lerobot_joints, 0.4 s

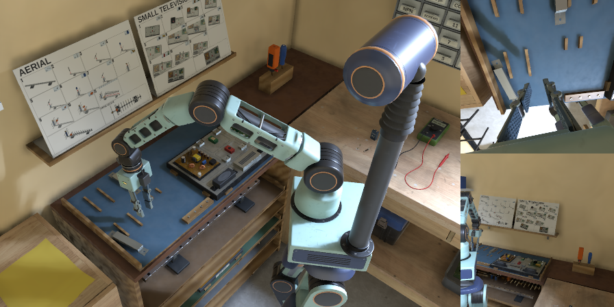R joints 1 55 -9 79 12 52 11, 587 -54 94, -10 5 -99, -42 -91 0, 32. Torso joints 440. Base. Camera 173 936 1299, 9 -73 -68, -99 -14 1
{"j1.pos": 0.8, "j2.pos": 55.4, "j3.pos": -9.0, "j4.pos": 79.3, "j5.pos": 11.8, "j6.pos": 52.2, "j7.pos": 10.5, "grip.pos": 23, "t1.pos": 440.1, "forward.pos": 0.0, "left.pos": 0.0, "turn_left.pos": 0.0}

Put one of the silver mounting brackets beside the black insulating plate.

{"j1.pos": -5.8, "j2.pos": 60.4, "j3.pos": -7.7, "j4.pos": 69.1, "j5.pos": 12.2, "j6.pos": 58.0, "j7.pos": 17.8, "grip.pos": 23, "t1.pos": 440.1, "forward.pos": 0.0, "left.pos": 0.1, "turn_left.pos": 0.0}
